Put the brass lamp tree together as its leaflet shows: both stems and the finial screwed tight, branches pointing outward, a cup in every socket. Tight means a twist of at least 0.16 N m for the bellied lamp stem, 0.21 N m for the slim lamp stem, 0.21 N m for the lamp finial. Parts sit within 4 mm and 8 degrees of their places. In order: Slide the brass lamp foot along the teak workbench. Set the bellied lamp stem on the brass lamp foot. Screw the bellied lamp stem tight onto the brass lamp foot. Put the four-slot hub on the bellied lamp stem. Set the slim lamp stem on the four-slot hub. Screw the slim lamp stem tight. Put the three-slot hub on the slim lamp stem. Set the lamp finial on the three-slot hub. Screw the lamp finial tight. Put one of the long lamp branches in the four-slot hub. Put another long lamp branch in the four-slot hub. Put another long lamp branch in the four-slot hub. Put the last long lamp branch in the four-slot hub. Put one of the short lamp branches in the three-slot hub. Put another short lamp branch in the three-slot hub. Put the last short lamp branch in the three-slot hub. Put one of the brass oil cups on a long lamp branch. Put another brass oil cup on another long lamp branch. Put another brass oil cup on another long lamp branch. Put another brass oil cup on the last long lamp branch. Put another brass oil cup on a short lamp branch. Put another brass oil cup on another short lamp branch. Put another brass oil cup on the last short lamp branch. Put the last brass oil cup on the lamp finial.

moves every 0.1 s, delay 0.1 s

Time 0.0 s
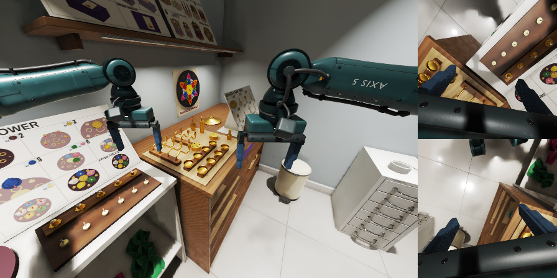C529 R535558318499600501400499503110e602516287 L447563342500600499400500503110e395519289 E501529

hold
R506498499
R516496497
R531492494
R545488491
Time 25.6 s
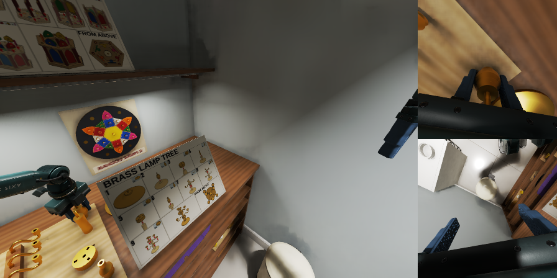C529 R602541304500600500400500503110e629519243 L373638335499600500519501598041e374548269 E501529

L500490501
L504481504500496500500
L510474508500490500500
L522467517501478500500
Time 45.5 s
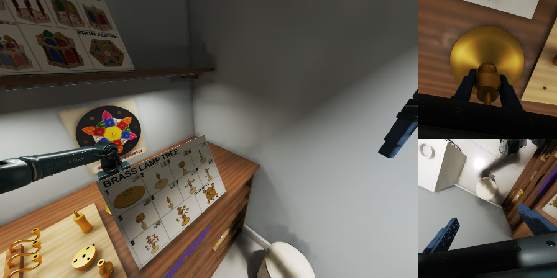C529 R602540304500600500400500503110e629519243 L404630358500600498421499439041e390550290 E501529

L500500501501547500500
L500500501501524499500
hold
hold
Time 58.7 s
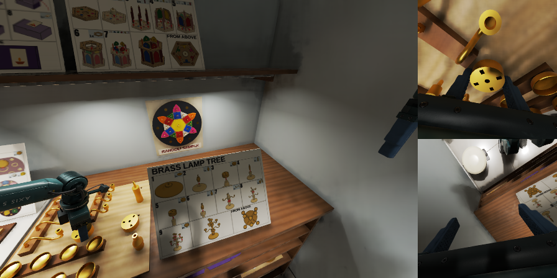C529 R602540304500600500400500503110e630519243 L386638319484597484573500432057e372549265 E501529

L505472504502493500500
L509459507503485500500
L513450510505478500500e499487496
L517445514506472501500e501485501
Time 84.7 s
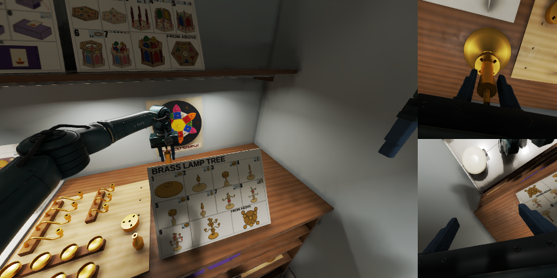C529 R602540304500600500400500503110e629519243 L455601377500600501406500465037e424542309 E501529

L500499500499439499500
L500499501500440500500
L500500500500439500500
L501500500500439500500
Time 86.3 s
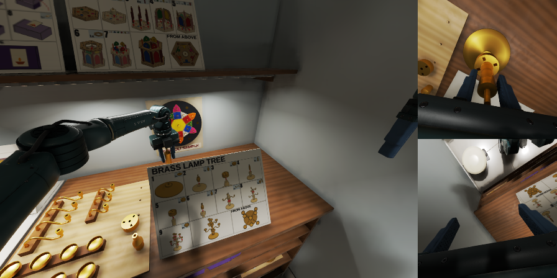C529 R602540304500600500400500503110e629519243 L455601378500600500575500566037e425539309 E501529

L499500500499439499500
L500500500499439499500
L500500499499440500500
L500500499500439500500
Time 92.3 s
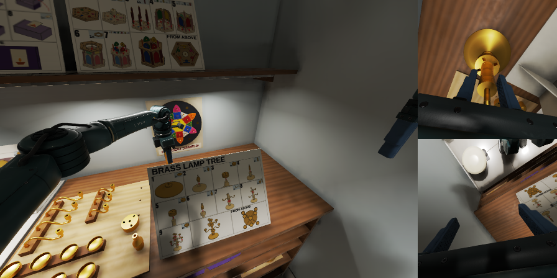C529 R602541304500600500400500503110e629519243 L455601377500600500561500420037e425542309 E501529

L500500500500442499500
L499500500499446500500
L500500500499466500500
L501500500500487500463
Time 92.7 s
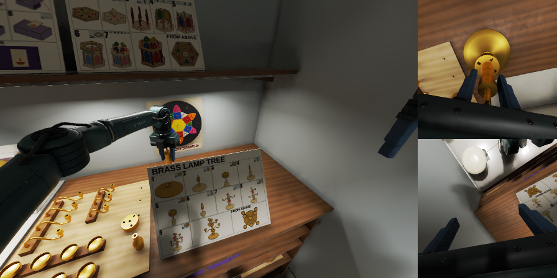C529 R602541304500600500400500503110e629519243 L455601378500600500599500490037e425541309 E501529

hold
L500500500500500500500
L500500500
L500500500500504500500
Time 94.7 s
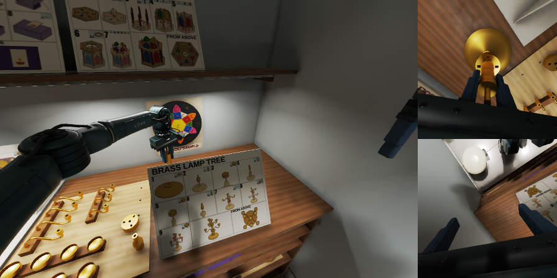C529 R602541304500600500400500503110e629519243 L455602377500600500435500424027e424542309 E501529

L500500499500519501500
hold
hold
hold
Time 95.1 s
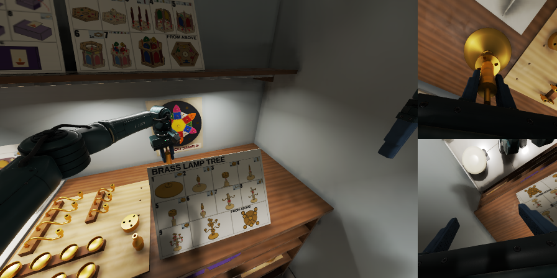C529 R602541304500600500400500503110e629519243 L455602377499600500417499444027e424542309 E501529

L499500500500501500517
hold
hold
hold
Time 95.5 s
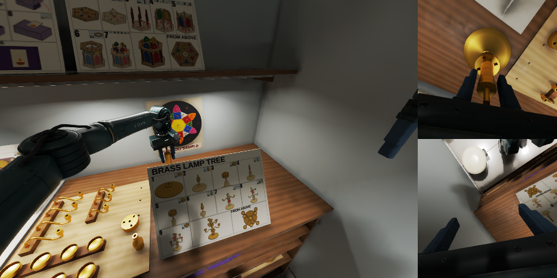C529 R602541304500600500400500503110e629519243 L454602377499600500417499444044e424542309 E501529

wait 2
L500496500
L500489500
L499480500500499500500
L495474500500498499500
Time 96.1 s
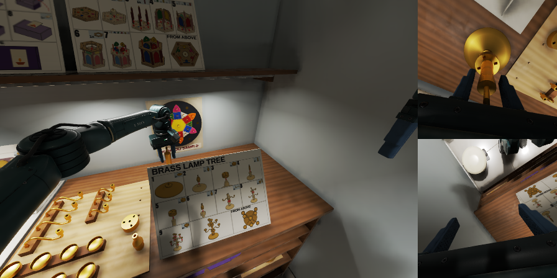C529 R602541304500600500400500503110e629519243 L455600377499600500417500444044e424541309 E501529

L483475502500496499500
L466483506500492498500
L450491509501488498528
L439497510501486497500
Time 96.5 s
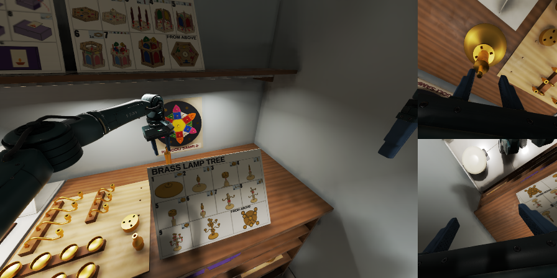C529 R602541304500600500400500503110e629519243 L447590379501600500421501439044e422537308 E501529

L438500509500485497500
L442503506500484497500
L452507498500483497500
L468514485500482497500
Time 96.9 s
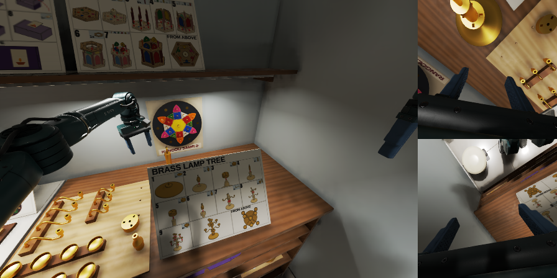C529 R602541304500600500400500503110e629519243 L422590382505600501436504423072e417539306 E501529

L484520474500481497500
L498523466500482497500
L507525461499482496500e455505468
L512528455498481495500e459508465
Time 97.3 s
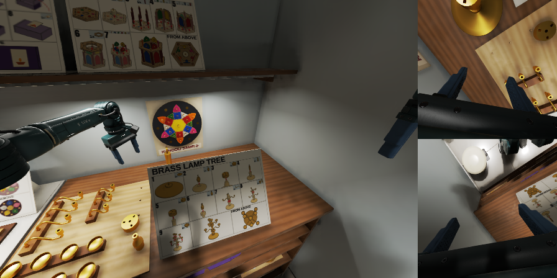C529 R602541304500600500400500503110e630519243 L414597373508600503458507409072e398542297 E501529

L515532449498478494500e462509462
L516535446498477494500e466511462
L516536445497476494500
L516536445496476494500
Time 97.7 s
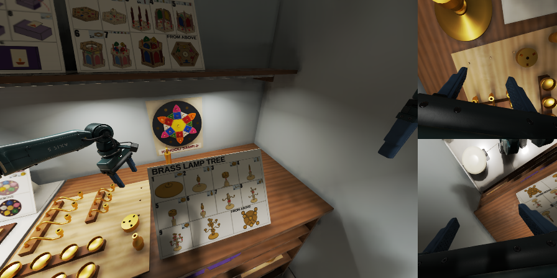C529 R602540304500600500400500503110e629519243 L420612350515599506493507401072e379546277 E501529

L516535445496477494500
L514530453497480495500
L510523463497485496500
L506513479498491497500
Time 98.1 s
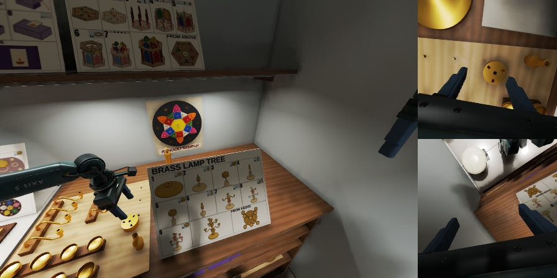C529 R602540304500600500400500503110e629519243 L425624330520598507521502402072e373549267 E501529

L503505492
L501501499
hold
hold
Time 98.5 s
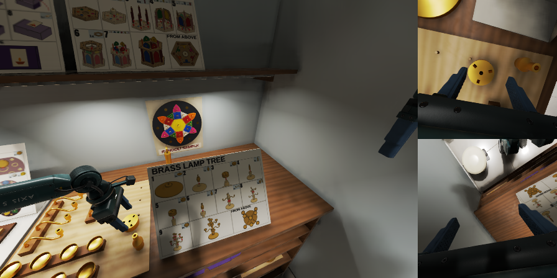C529 R602540304500600500400500503110e629519243 L427627325521597507529500404072e372550264 E501529

L497505503
L495511508
L495515508
L497515504
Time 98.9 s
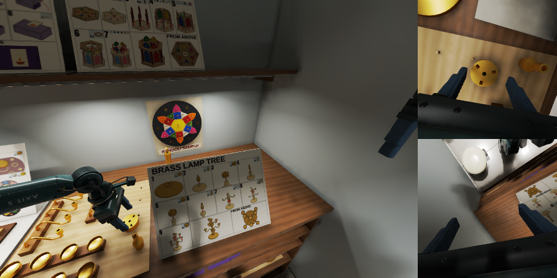C529 R602540304500600500400500503110e629519243 L425631327522597506529500404072e373551266 E501529

L499516501
L500517500
L500514500
L500510500
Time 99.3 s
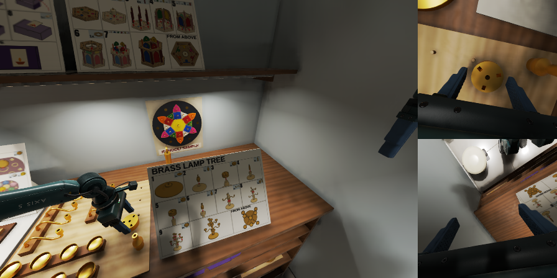C529 R602540304500600500400500503110e629519243 L425637327521597506529500404072e374553267 E501529

L500505501
hold
hold
L500500499500500500460
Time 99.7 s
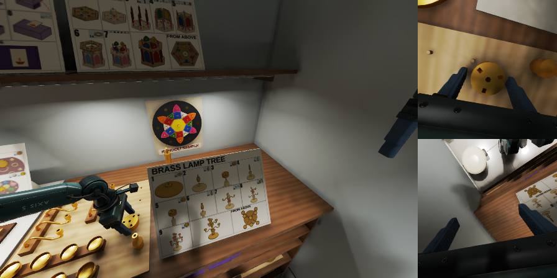C529 R602540304500600500400500503110e629519243 L425639327522597507529500404072e374554268 E501529

L500500499500500500460
L500500500500500500460
L500500500500500500460
L500500500500500500490
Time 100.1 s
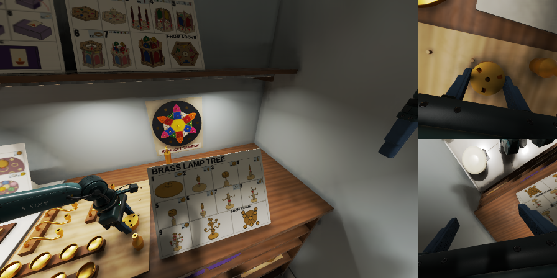C529 R602540304500600500400500503110e629519243 L425639327522597507529500404057e374554268 E501529

L500497500500500500490
L500493500500500500490
L500485503500498500500e499491500
L501477507500496500500e499490500
L502466515500490501500
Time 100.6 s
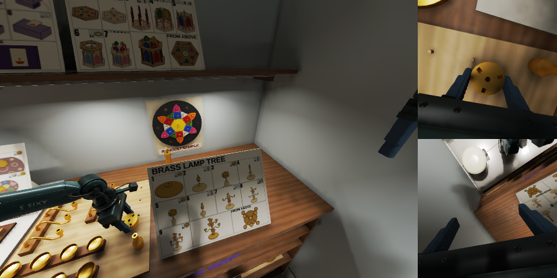C529 R602540304500600500400500503110e629519243 L425635328521597507530500405057e374551268 E501529

L502459523499484501500
L502454532499479501500
L502452537499476501500
L503451538500475501500
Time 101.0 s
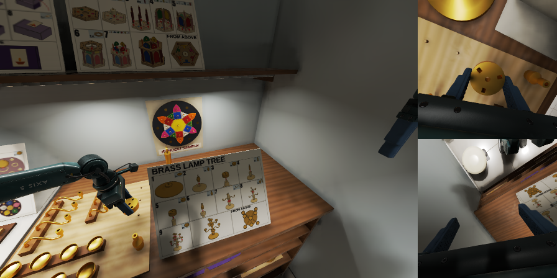C529 R602540304500600500400500503110e629519243 L426618338517598510553499415057e376547273 E501529

L504450538500474501500
L503449539500474501500e519480526
L503450538501474501500e520478524
L504451537502475500500e522479524
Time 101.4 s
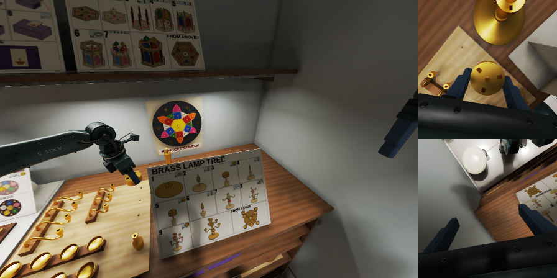C529 R602540304500600500400500503110e629519243 L427601353512598514578500437057e382542281 E501529

L507453535502476500500e525481524
L515459529502477499500e525481521
L526469520502479499500
L538480509502483500500
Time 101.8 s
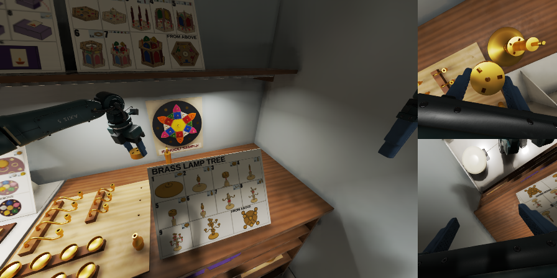C529 R602540304500600500400500503110e630519243 L431582367506598519595500468057e392534290 E501529

L549489501502486500500
L547495496501490499500
L537498496501493499500
L520498497501496500500
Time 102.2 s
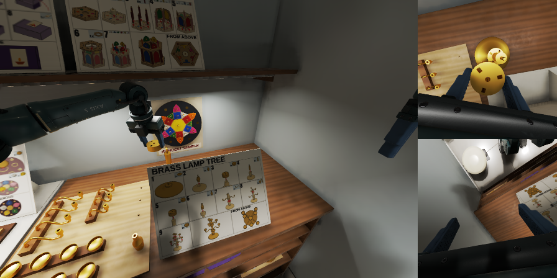C529 R602540304500600500400500503110e629519243 L449577369502597522599501489057e402530297 E501529

L508499498
hold
hold
L501499507
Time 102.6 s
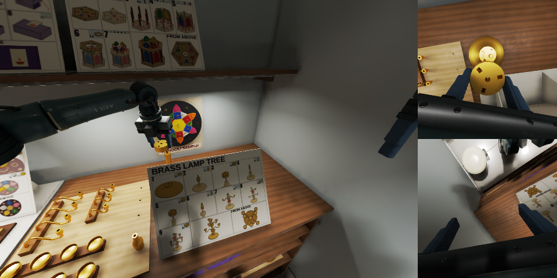C529 R602540304500600500400500503110e629519243 L454577368501597523600501492057e404529299 E501529

L501500514500499500500
L502502518
L501502519500498500500
L501502515
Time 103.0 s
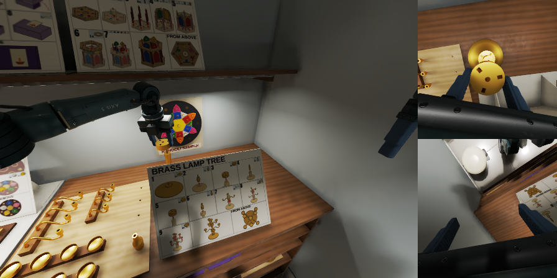C529 R602540304500600500400500503110e629519243 L454578374501597523600501493057e410530302 E501529

L501502509
L501503504
L501503501501500500500
L500503500
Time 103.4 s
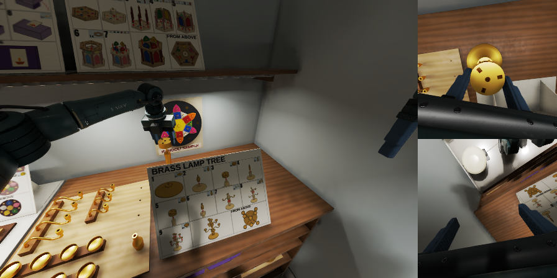C529 R602540304500600500400500503110e629519243 L455580378501597523600501495057e412531303 E501529

L500503499
L500503499
L500504499
hold
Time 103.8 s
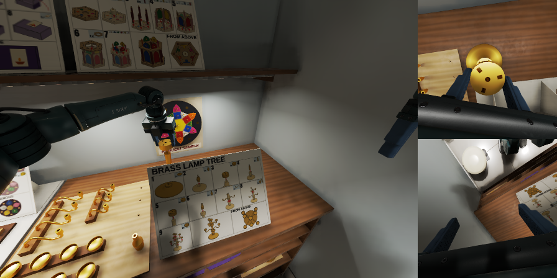C529 R602540304500600500400500503110e629519243 L455582378501597523600501494057e412532303 E501529

hold
hold
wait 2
L500503500
L500509500
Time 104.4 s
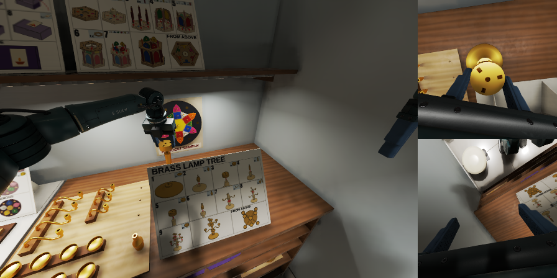C529 R602540304500600500400500503110e629519243 L455583378501597523600501494057e411533303 E501529

L500514500
L500514500
L500510500
L500506500500500500515
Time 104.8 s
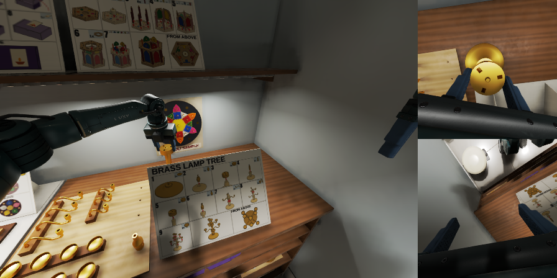C529 R602540304500600500400500503110e629519243 L455589378501597523600501494057e411535303 E501529

hold
hold
hold
hold
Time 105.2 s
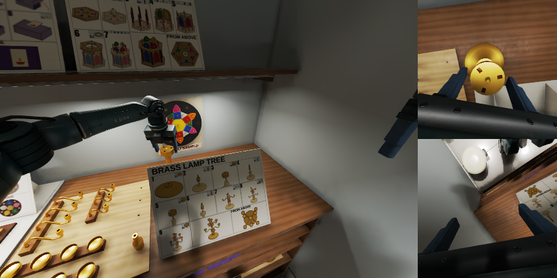C529 R602540304500600500400500503110e629519243 L455589378501597523600501494072e411536303 E501529

hold
L500493498
L498485496500502500500
L493477490499508501500
L485474482497516502500
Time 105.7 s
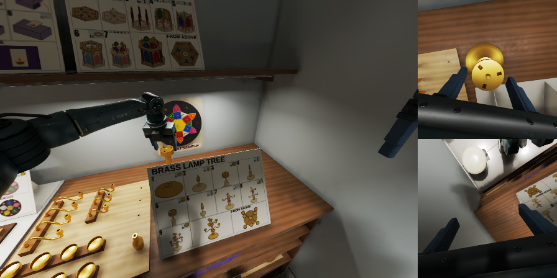C529 R602540304500600500400500503110e629519243 L454585377501597523600501492072e410534303 E501529

L476473471496527503500
L467476463495536503476
L463476459495541502500e461493469
L462478457496543502500
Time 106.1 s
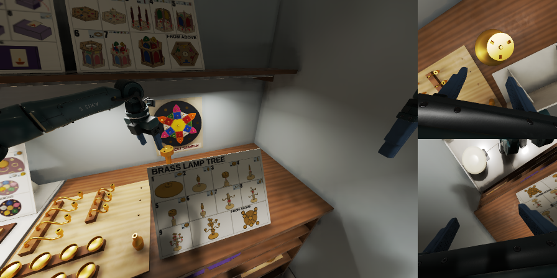C529 R602540304500600500400500503110e629519243 L441573362507599515584503445062e395530293 E501529

L467484458496542501500
L473493459496539500500
L484508460497534499500
L494523462498529499500
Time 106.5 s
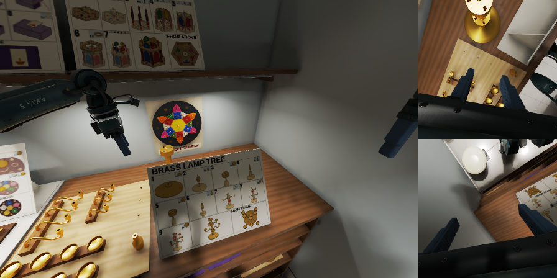C529 R602540304500600500400500503110e629519243 L430569347512599507547500412048e385531283 E501529

L504537464499525499500
L511546466499522498500
L514550466499521498500
L514550466499521498500e490513485
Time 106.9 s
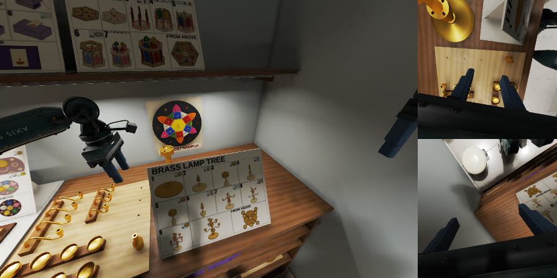C529 R602540304500600500400500503110e629519243 L432585332515599501513499401048e377538274 E501529

L514550466500520497500
L514550466500520497500
L514550466500520497500
L514548467500519497500
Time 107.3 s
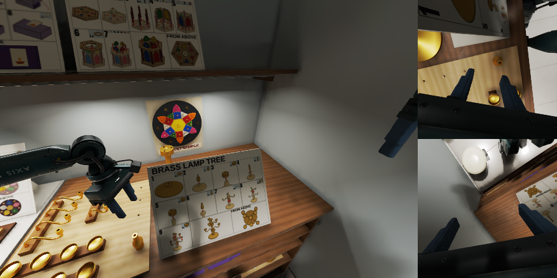C529 R602540304500600500400500503110e629519243 L438606317518598496483499402048e374544269 E501529

L511538473500516497500
L508526482500511498500
L504514491500505499500
L501505497500502499500
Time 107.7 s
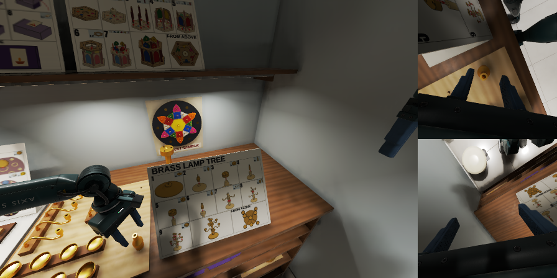C529 R602540304500600500400500503110e629519243 L443620307520598491463500407048e373550267 E501529

hold
L500499500
L500501501
L497508505
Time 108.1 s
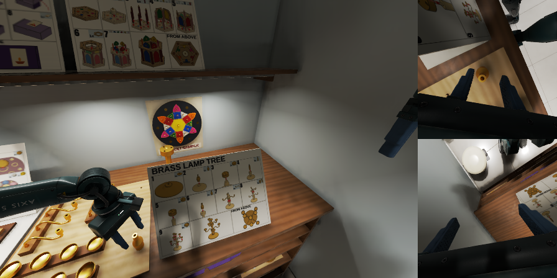C529 R602540304500600500400500503110e629519243 L443621307521597491462500407048e373550267 E501529

L495517509
L496525507
L499530503
L500530500e504508506
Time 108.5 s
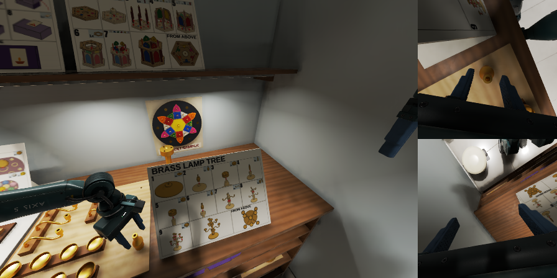C529 R602540304500600500400500503110e629519243 L441628309521597491462500408048e374552268 E501529

L499527500e505506507
L499520500
L500512500
L500506500
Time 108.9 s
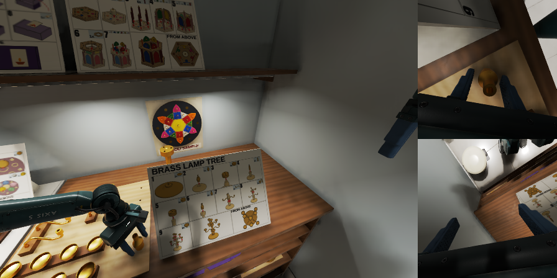C529 R602541304500600500400500503110e629519243 L441639309521597491462500407048e376555271 E501529

L500502500
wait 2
L500499500500500500460
L500500500500500500460
L500500500500500500460
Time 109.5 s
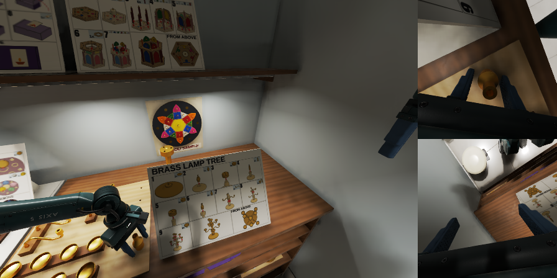C529 R602540304500600500400500503110e629519243 L441640309521597491462500407047e376556271 E501529

L500500500500500500461
hold
hold
L500498500
L500494500
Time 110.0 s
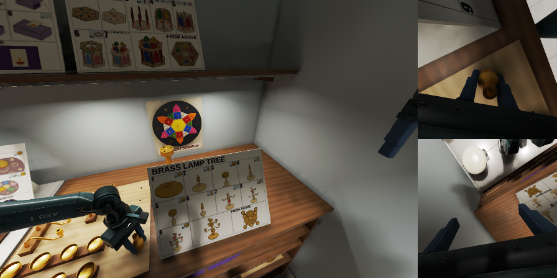C529 R602540304500600500400500503110e629519243 L441640309521597491462500407031e376556271 E501529

L499484502500498501500
L498474504499495501500
L495462508499491502500
L490451513498486503500
